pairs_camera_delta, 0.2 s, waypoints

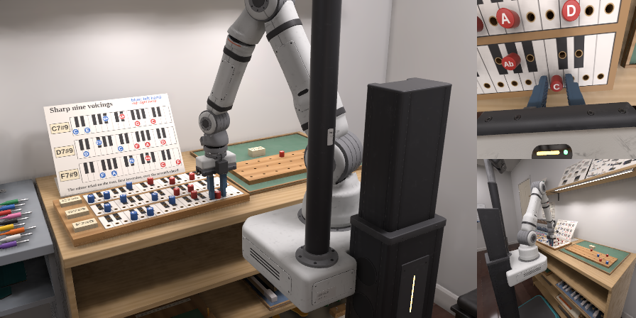R -63 104 1380, 3 95 32, 86 -18 47, 27. Base. Camera 586, -2 -94 -33

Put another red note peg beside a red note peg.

position x=+0 y=-2 z=-1 | base forward=+0 left=+0 turn_left=+0.0
